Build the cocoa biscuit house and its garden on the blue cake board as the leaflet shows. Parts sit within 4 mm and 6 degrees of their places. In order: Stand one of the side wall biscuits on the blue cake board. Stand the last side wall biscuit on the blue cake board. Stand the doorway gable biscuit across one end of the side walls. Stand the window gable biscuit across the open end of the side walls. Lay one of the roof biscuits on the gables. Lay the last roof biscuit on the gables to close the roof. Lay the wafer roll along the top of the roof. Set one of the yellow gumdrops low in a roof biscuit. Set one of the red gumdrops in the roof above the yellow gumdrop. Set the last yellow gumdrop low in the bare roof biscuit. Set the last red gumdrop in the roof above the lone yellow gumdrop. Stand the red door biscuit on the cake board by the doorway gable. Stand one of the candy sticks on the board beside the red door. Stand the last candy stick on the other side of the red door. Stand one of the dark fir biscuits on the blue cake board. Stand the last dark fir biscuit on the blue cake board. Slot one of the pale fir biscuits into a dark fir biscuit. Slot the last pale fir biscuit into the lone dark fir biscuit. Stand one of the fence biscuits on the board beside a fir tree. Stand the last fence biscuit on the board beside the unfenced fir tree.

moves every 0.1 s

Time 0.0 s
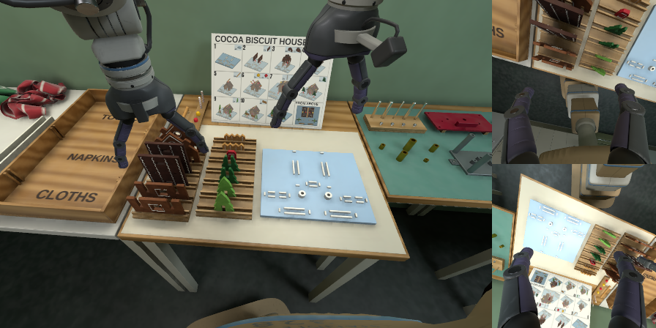C549 R530554325500600500403500474126t500426646i500574647e577479292 L461574320500600500596500526126t500575646i500426647e432494272

R499499498 L499499498
R499497498 L499497498
R499492498e500500509 L499492498e502494501
R500484498e500496514 L500485498e502487501
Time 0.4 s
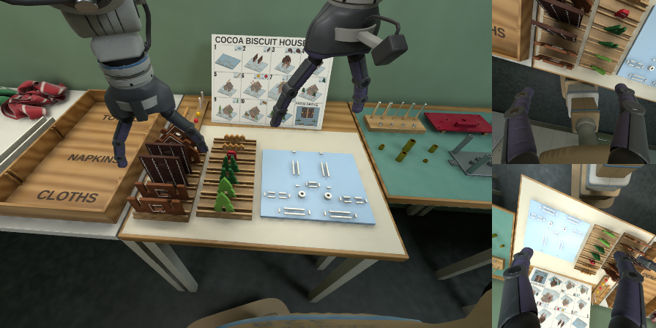C549 R530553325500600500403500474126t500426646i500574647e577480293 L461574320500600500596500526126t500575646i500426647e432495271

R500478499e500490514 L500478499e502481500
R499475499e497487510 L500474498e503478499
R499472498e496484507 L499472498e503477498
R499476498e497482504 L499476498e502480500
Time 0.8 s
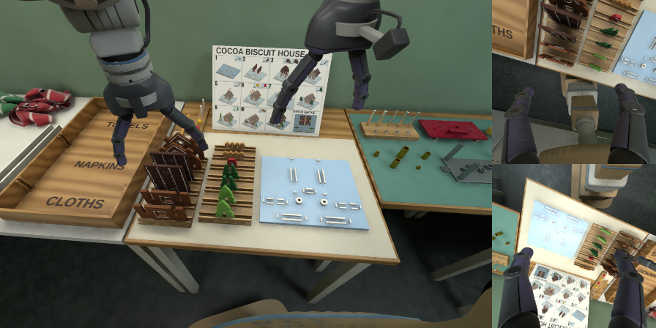C549 R530552325500600500403500474126t500426646i500574647e577484298 L461572321500600500596500526126t500575646i500426647e433494271

R499476498e497479502 L499476499e502479500
R499475498e497477500 L499475499e502478500
R499477498e497479500 L499477498e502479500
R499478498e498480501 L499479498e501481501
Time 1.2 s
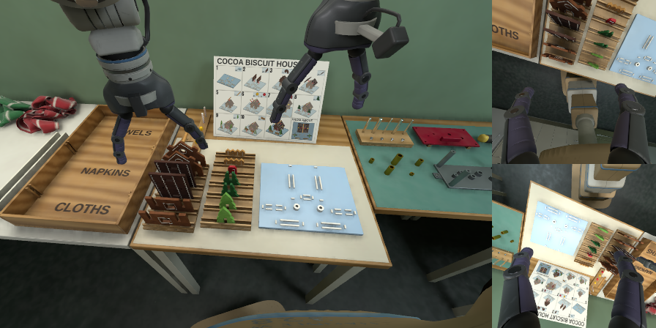C549 R530552326500600500403500474126t500426646i500574647e576484298 L461572321500600500596500526126t500575646i500426647e433494271

R499477498e498479501 L499477498e501480501
R500478499e498479501 L499478498e501480501
R500477499e498479501 L499477498e502479500
R499478498e498480501 L499479498e502480501
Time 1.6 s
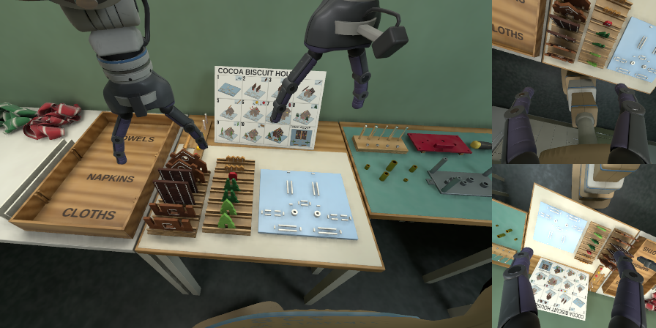C549 R530552326500600500403500474126t500426646i500574647e576484298 L461572321500600500596500526126t500575646i500426647e433494271

R499480498e498480502 L500480498e501481502
R499486498e500484504 L499485498e500484503
R499492498e500491504 L499492498e500491502
hold
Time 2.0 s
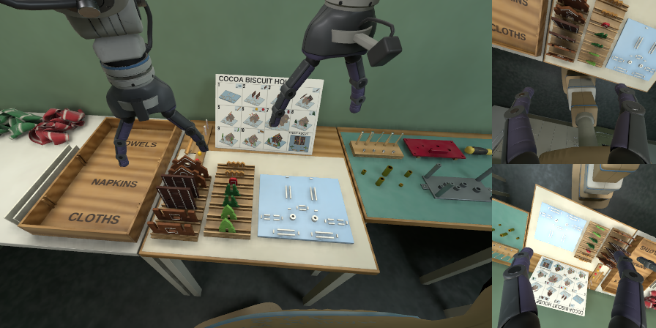C549 R529554326500600500403500474126t500426646i500574647e577484299 L461575321500600500596500526126t500575646i500426647e433494272

L499499498
hold
hold
L490501491t500498500i500503500
L478504482t500495500i500505500
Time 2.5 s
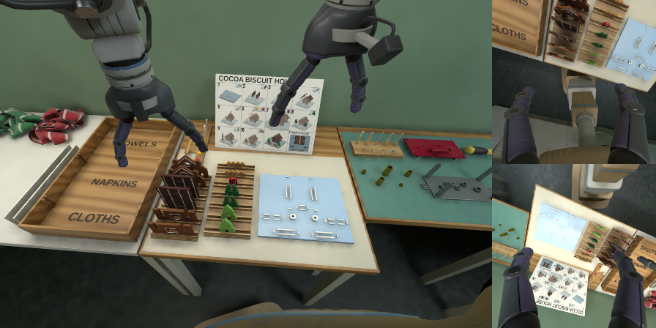C549 R529554326500600500403500474126t500426646i500574647e577484299 L460575320500600500596500526126t500574646i500427647e431493271

L465508473t500495500i500505500
L457511467t500492502i500512503
L453512463t500499500i500501500
L452512461t500492502i500513503
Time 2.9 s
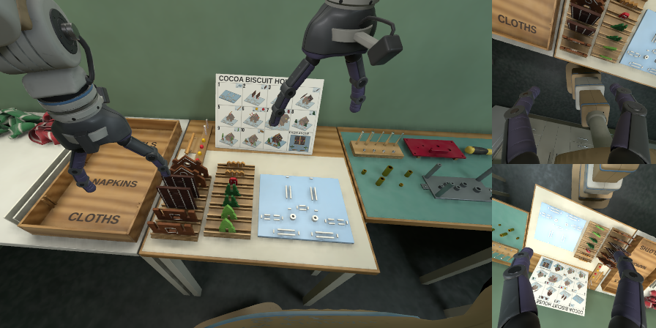C549 R529554326500600500403500474126t500426646i500574647e577484299 L443579308500600500596500526114t500567647i500436648e410492265

L451512461t500502499i500496498
L451512461t500503499
L451513461i500492498
L452513462
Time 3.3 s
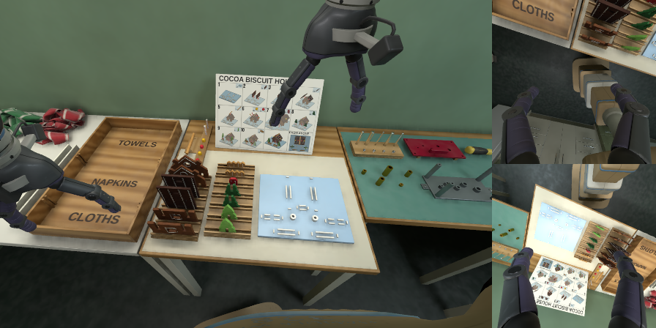C549 R530554326500600500403500474126t500426646i500574647e577484299 L423585292500600501596499526118t500568646i500433647e389495252

L454512464
L459510467e465519466
L469507474
L479505482500500501500
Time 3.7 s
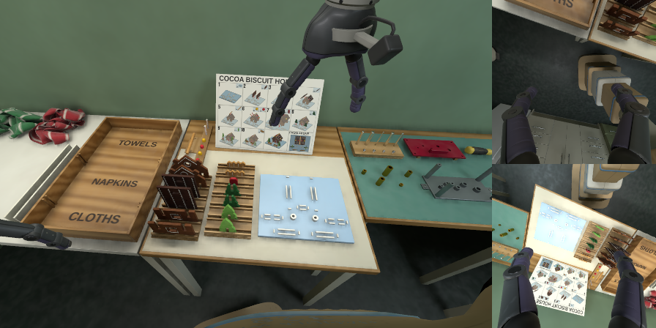C549 R530553326500600500403500474126t500426646i500574647e578484299 L406590279501600500596499526121t500569646i500431647e374502238

L490502491
L498499497
hold
hold
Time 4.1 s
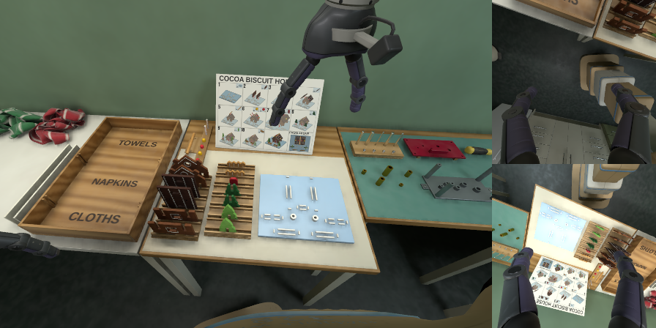C549 R530554326500600500403500474126t500426646i500574647e577484299 L403591277500600501596500526121t500569646i500431647e372504235

hold
hold
L501498498
L502497498
hold
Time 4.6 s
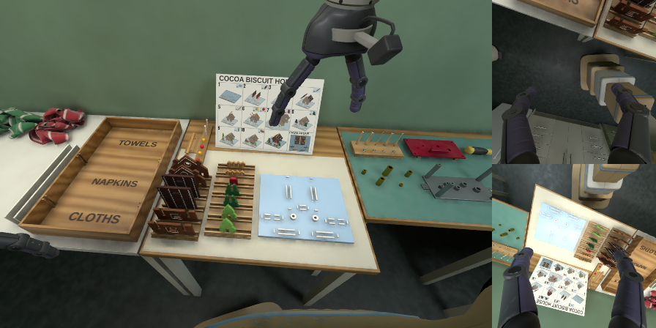C549 R530553326500600500403500474126t500426646i500574647e577484299 L403591276500600500596500526121t500569646i500431647e372503235

hold
hold
B501502500
B504510501
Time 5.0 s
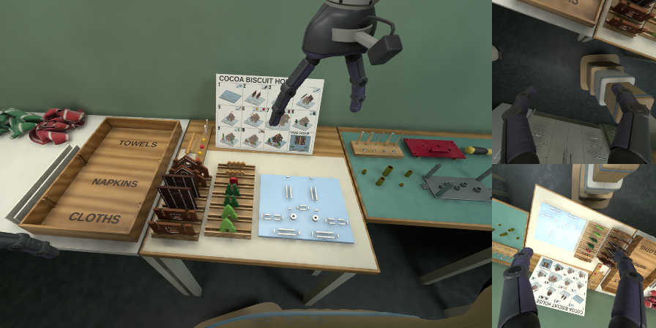C549 R529554326500600500403500474126t500426646i500574647e577484299 L403590276500600500596500526121t500569646i500431647e372503235

B509522503
B514535505
B518545507
B521553508
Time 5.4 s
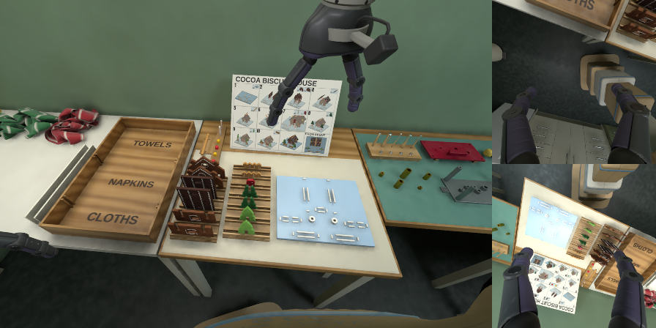C549 R529554326500600500403500474126t500426646i500574647e578484299 L402591277500600500596500527121t500569646i500431647e374504235

L499499498 B524558508
B524559508
B523558509
B522555508
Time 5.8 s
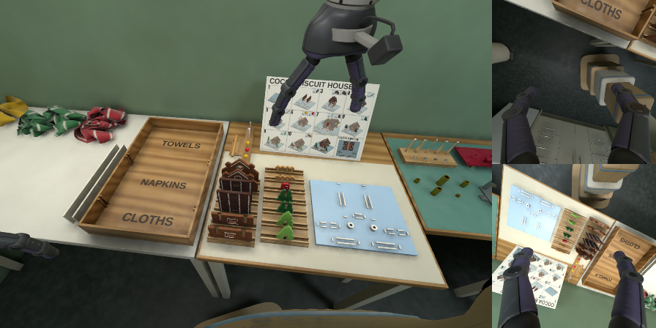C549 R530554326500600500403500474126t500426646i500574647e581484298 L403591276500600500596500526121t500569646i500431647e375503235

B519546507
B516538506
B511527504
B505513501
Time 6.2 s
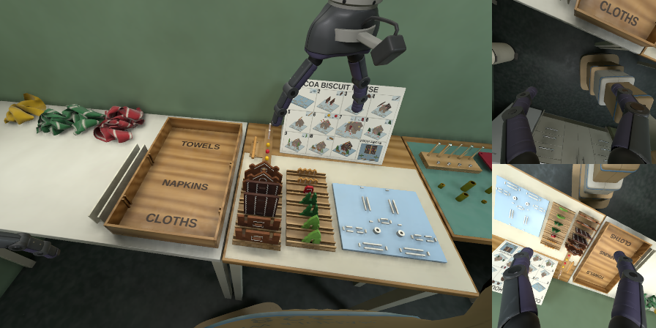C549 R531553326500600500403500474126t500426646i500574647e581484299 L404591276500600500596499526121t500569646i500431647e375503235

hold
hold
hold
hold
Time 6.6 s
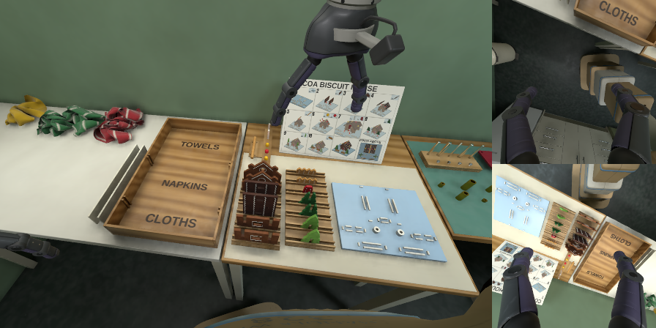C549 R530554326500600500403500474126t500426646i500574647e577484299 L403590276500600500596500526121t500569646i500431647e371503235

R497499499
Rt500497499i500503499 L500499499
Rt500489494i500511495
Rt500480487i500521488
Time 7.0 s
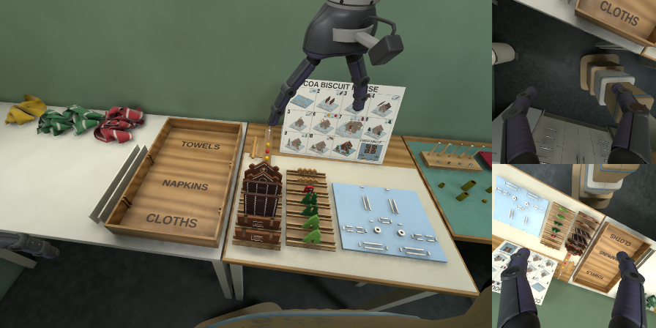C549 R530553326500600500403500474126t500418642i500580644e578484299 L403591276500600500596500526121t500569646i500431647e372503235

Rt500478483i500524484
Rt500484486i500518486
Ri500510492
hold
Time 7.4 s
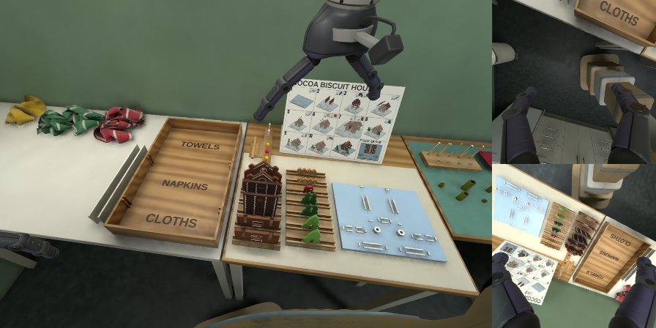C549 R530553326500600500403500474126t500399626i500602629e577484299 L403591276500600500596500526121t500569646i500431647e372503235

hold
R499509498t500502502i500497502e499502503
R495521496t500512510i500486508e499504505
R491534494i500487508e497507508
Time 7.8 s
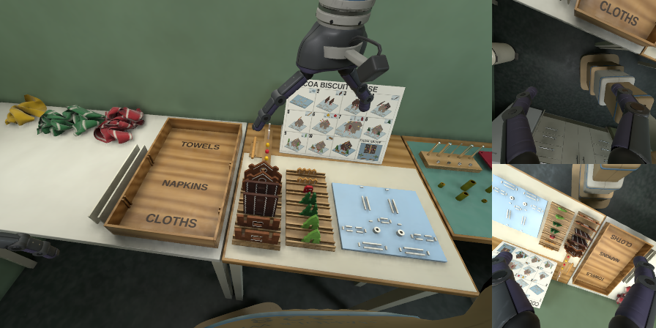C549 R528560325500600500403500474126t500406633i500594634e577485300 L403591276500600500596500526121t500569646i500431647e372503235

R489543492500502500500t500513510i500488507e495513514
R487549491500505501500t500511508i500493506e492520521
R485552491500507501500t500504503i500495503e488526524
R485553491500509501500t500504503i500495504e484532526
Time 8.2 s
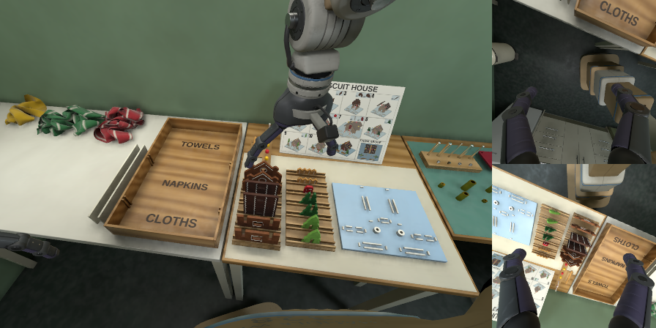C549 R522581322501600499402501482126t500416641i500585640e573492308 L403591276500600500596500526121t500569646i500431647e372503235

R486553491501510501500t500502501i500493503
R486553491501510501500t500512505i500480508
R486553491500510501500t500504501i500493503
R486554492500510501500t500512504i500482506
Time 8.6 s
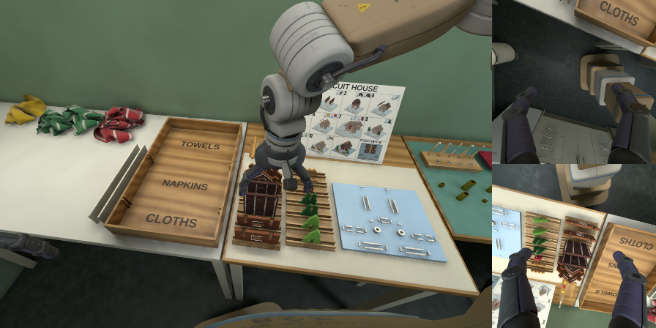C549 R516601319501600499400500495126t500425644i500572646e565506317 L403590276500600500596500526121t500569646i500431647e372503235

R488553493501510500500t500494498i500509497
R488554492501510500500e474539510
R488553493501509501500e477540507
R490550494501507501500e479539504
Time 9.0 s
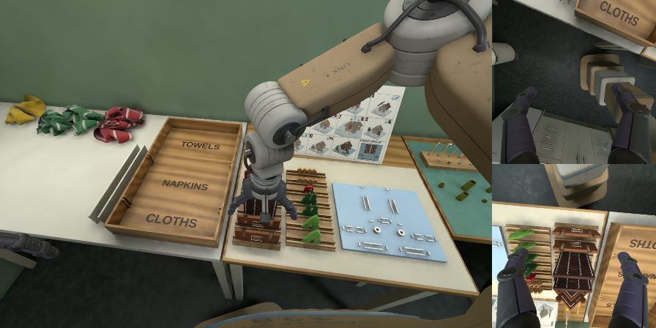C549 R510627316501600499401501510126t500419643i500580644e554523321 L403591276500600500596500526121t500569646i500431647e372503235

R493545495501504501500e484535502
R496534497
R499522498
R500510499
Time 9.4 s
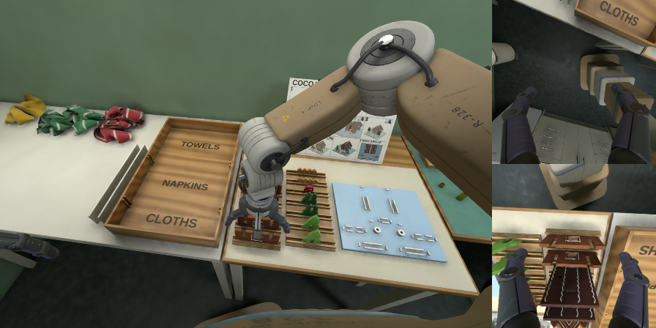C549 R508640315501600500401501512126t500418642i500580643e549535321 L403591276500600500596500526121t500569646i500431647e372503235

R501503499
hold
hold
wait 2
R502498499
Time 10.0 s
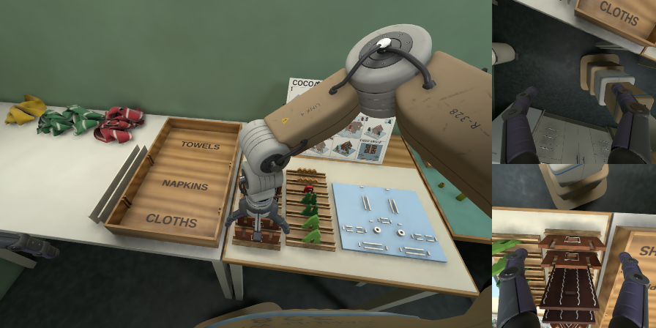C549 R508641315500600500401500512126t500418642i500580643e549536322 L403591276500600500596500526121t500569646i500431647e372503235

R502497499
hold
hold
hold
R502507499
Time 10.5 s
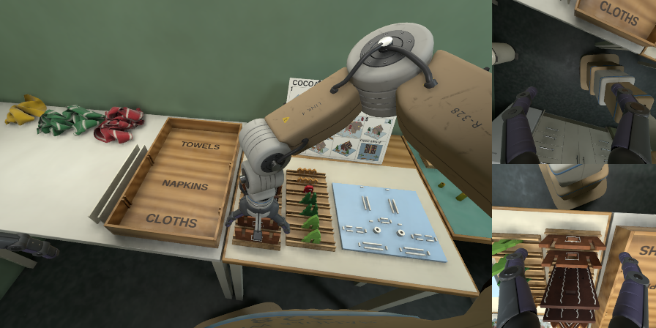C549 R508640315500600500401500512126t500418642i500580643e549535322 L403591276500600500596500526121t500569646i500431647e372503235

R503515499500501500500
R503518499
R502517499
R501513499e500516499
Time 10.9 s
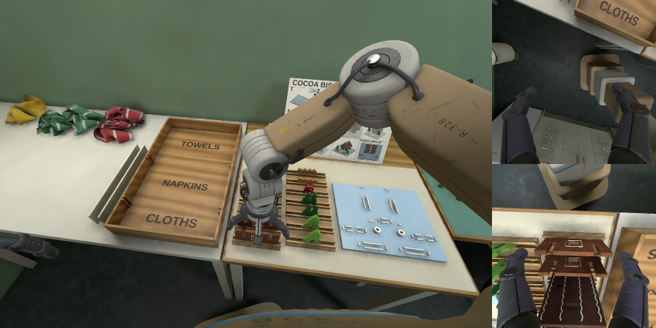C549 R509647315501600500401501513126t500418642i500580643e548541321 L403591276500600500596500526121t500569646i500431647e372503235

R501510499e504515500
R502505499
hold
hold
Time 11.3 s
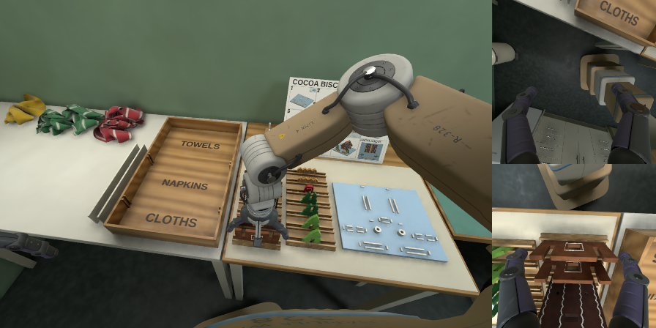C549 R509650315500600500401500513126t500418642i500580643e549544321 L403590276500600500596500526121t500569646i500431647e372503235

R501499499
hold
hold
Rt500514504i500487504
hold
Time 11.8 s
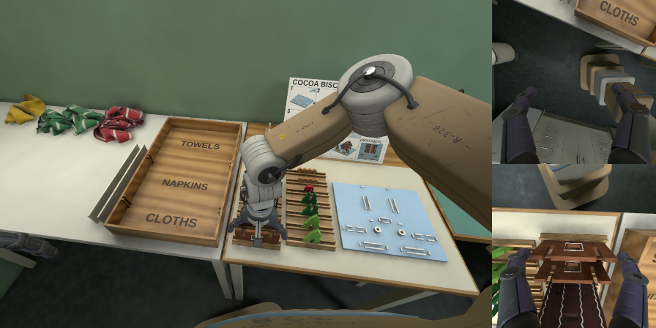C549 R509650315500600500401500513126t500426645i500574645e549544321 L403590276500600500596500526121t500569646i500431647e372503235

hold
Rt500497500i500494503
Rt500499501i500487504
Rt500505503i500480505
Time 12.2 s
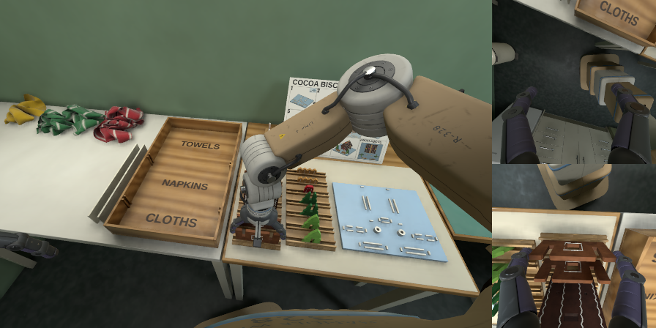C549 R508650315500600500401500513126t500425645i500570647e549544321 L403590276500600500596500526121t500569646i500431647e373503235

R502493499t500510503i500483504
R502482499t500515505i500482502
R505467500
R511454500500501500500t500512505i500482503
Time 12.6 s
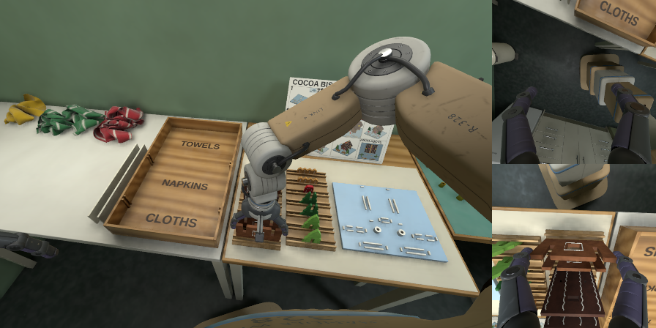C549 R509643315500600500401500513126t500426646i500569646e551539322 L403590276500600500596500526121t500569646i500431647e373503235

R523452501499504500500t500511504i500480504
R536455503499509500500e539465502
R546463505500514500500
R554471507500519499500
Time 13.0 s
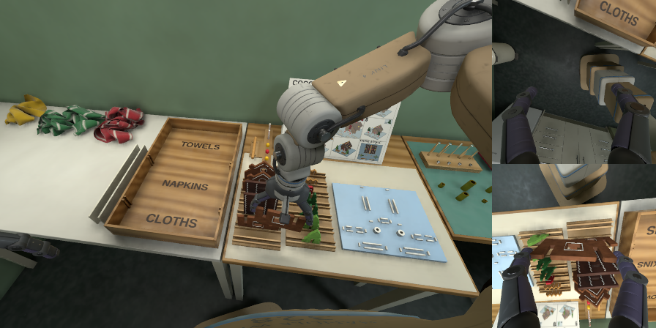C549 R525624317499600501404499528126t500426646i500570646e567526323 L403591276500600500596500526121t500569646i500431647e372503235

R558480509499522499500
R561487511499524500500
R560493512500525500500e558497482
R561497512500525499500
